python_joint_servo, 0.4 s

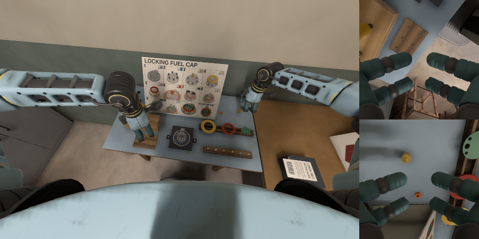R joints 85 56 -106 82 -89 70 35, 512 -349 92, -1 1 -100, -99 15 1, 25, tips 19 -21 108, 19 21 108, -19 21 108, -19 -21 108. L joints 98 52 -104 135 -92 81 -72, 330 138 192, 1 -1 -100, -90 -43 0, 15, tips 19 16 109, 19 -16 109, -19 -15 109, -19 16 109. Torso joints 751. Base. Head 0 60. Camera 120 -1 634, 50 0 -87, 0 -100 0
right.servo_j([1.490, 0.986, -1.849, 1.434, -1.559, 1.229, 0.603])
right.gripper.move(0.025)
right.move_thumb(0.019, -0.021, 0.108)
right.move_index(0.019, 0.021, 0.108)
right.move_middle(-0.019, 0.021, 0.108)
right.move_ring(-0.019, -0.021, 0.108)
left.servo_j([1.717, 0.907, -1.813, 2.359, -1.603, 1.408, -1.250])
left.gripper.move(0.015)
left.move_thumb(0.019, 0.016, 0.109)
left.move_index(0.019, -0.016, 0.109)
left.move_middle(-0.019, -0.015, 0.109)
left.move_ring(-0.019, 0.016, 0.109)
torso.move(0.751)
base.move(0.000, 0.000, 0.000)
head.move(-0.001, 1.046)

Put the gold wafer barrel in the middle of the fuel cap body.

right.servo_j([1.341, 0.856, -1.841, 1.119, -1.517, 1.106, 0.072])
right.move_thumb(0.019, -0.021, 0.109)
right.move_index(0.019, 0.021, 0.109)
right.move_middle(-0.019, 0.021, 0.109)
right.move_ring(-0.019, -0.021, 0.109)
left.servo_j([1.786, 1.074, -1.761, 2.390, -1.509, 1.496, -1.054])
left.move_index(0.019, -0.015, 0.109)
